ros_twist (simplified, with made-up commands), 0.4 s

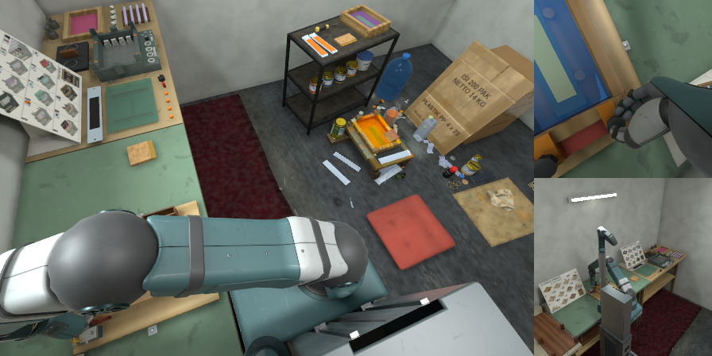R 203 572 72, 56 22 -80, -74 -30 -60, 17, tips 15 34 123, 24 65 125, 7 67 125. Base. Camera 2 149 766, 47 -18 -87, -35 -94 0

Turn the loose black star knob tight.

twist: {linear: {x: 0.002, y: 0.014, z: -0.001}, angular: {x: -0.01, y: 0.00, z: -2.07}}
gripper: {position: 0.001}
thumb: {thumb_x: 0.003, thumb_y: 0.004, thumb_z: 0.000}
index: {index_x: -0.001, index_y: -0.004, index_z: -0.001}
middle: {middle_x: -0.002, middle_y: -0.002, middle_z: 0.000}
cmd_vel: {linear: {x: 0.000, y: 0.000}, angular: {z: 0.000}}
